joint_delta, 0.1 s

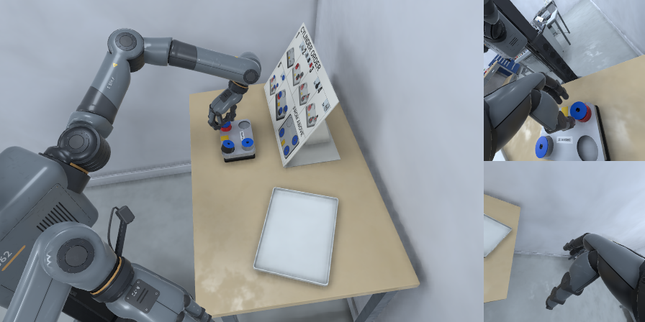R joints 82 44 -46 121 65 -111 82, 505 -3 309, 0 0 -100, 100 0 0, 96, tips 17 -13 122, 29 106 123, 6 107 125, -18 107 121. L joints 73 122 -100 89 131 -101 -150, 227 623 85, 0 1 -100, 56 83 1, 39, tips 17 -19 124, 26 -75 125, 6 -75 124, -13 -40 66. Torso joints 610. Base. Camera 725 -72 915, -34 53 -78, 89 45 -9

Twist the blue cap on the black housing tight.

R500500500501500500501500 L502517509516570545639501t500500500i500500500m500500500r500500500 B500500500
